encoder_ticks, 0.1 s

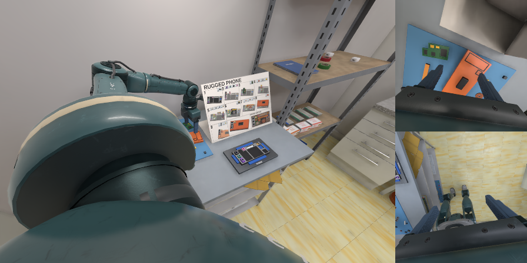R joints 121 41 -89 119 -59 97 -100, 328 -130 370, 0 0 -100, 0 -100 0, 110. L joints 35 89 -57 86 91 -68 -3, 346 576 69, 0 0 -100, 2 -100 0, 82. Torso joints 479. Base. Head 58 43. Camera 73 70 563, 39 62 -68, 85 -53 0
3423,2520,1038,3407,1377,3152,912,110,2442,3061,1397,3023,3085,1278,2019,82,479,0,0,2048,2710,2536

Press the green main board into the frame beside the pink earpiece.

3423,2520,1038,3407,1377,3152,912,110,2453,3009,1414,2858,3096,1255,1909,82,479,0,0,2048,2710,2536
